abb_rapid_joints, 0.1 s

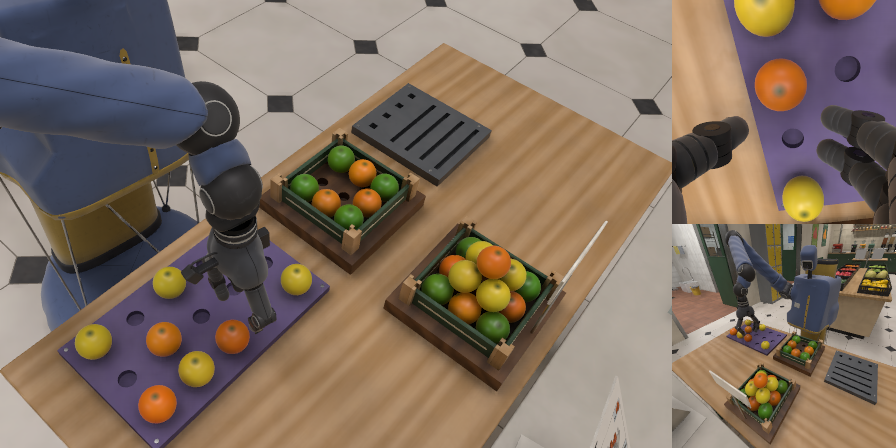R joints 142 22 -127 113 -58 36 3, 681 -74 92, 3 0 -100, -99 12 -3, 57, tips 0 -41 176, 15 39 178, -15 39 178. Torso joints 390. Base. Camera 1122 -370 945, -43 47 -77, 67 74 8
MoveAbsJ [141.8,22.1,-127.1,112.8,-58.4,36.1,2.5], vmax, fine, tool0;
g_MoveTo 57.3;
Set_thumb [0.0,-40.6,176.1];
Set_index [15.2,39.1,178.0];
Set_middle [-15.2,39.4,177.9];
Set_torso [390.3];
Set_base [0.0,0.0,0.0];

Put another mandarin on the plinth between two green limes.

MoveAbsJ [140.3,23.8,-127.4,112.3,-60.9,35.9,0.1], vmax, fine, tool0;
g_MoveTo 57.7;
Set_thumb [0.0,-40.8,176.2];
Set_index [15.2,38.8,178.0];
Set_middle [-15.2,38.8,177.9];
Set_base [0.1,-0.1,0.0];
